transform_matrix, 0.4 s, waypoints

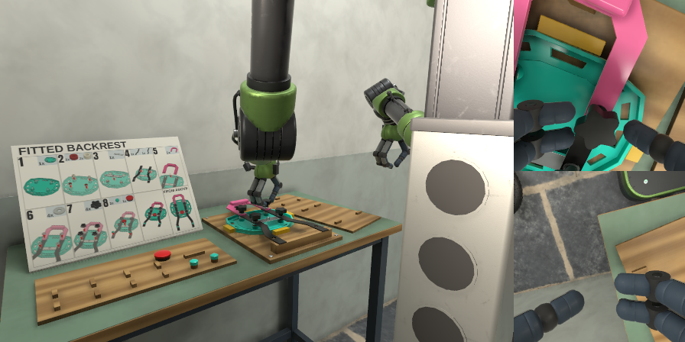R 307 -426 167, 0 0 -100, 15 99 0, 23, tips 0 -20 129, 12 20 131, -12 20 131. L 512 -83 54, 0 0 -100, 28 -96 0, 37, tips 0 27 129, 12 -27 130, -12 -27 131. Base. Camera -286 511 355, 81 -56 -19, -57 -82 0
right matrix: -0.989 0.149 0.002 0.307 0.149 0.989 -0.004 -0.426 -0.002 -0.004 -1.000 0.167; gripper: 0.023; thumb: 0.000 -0.020 0.129; index: 0.012 0.020 0.131; middle: -0.012 0.020 0.131
left matrix: 0.959 0.282 -0.001 0.512 0.282 -0.959 -0.002 -0.083 -0.001 0.002 -1.000 0.054; gripper: 0.037; thumb: 0.000 0.027 0.129; index: 0.012 -0.027 0.130; middle: -0.012 -0.027 0.131
base: 0.000 0.000 0.000

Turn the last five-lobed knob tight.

right matrix: -0.989 0.149 0.002 0.307 0.149 0.989 -0.005 -0.425 -0.003 -0.004 -1.000 0.167; thumb: 0.000 -0.019 0.129; index: 0.012 0.019 0.131; middle: -0.012 0.019 0.131
left matrix: 0.959 0.283 -0.001 0.512 0.283 -0.959 -0.002 -0.083 -0.001 0.002 -1.000 0.050; gripper: 0.030; thumb: 0.000 0.022 0.129; index: 0.012 -0.021 0.130; middle: -0.012 -0.022 0.131
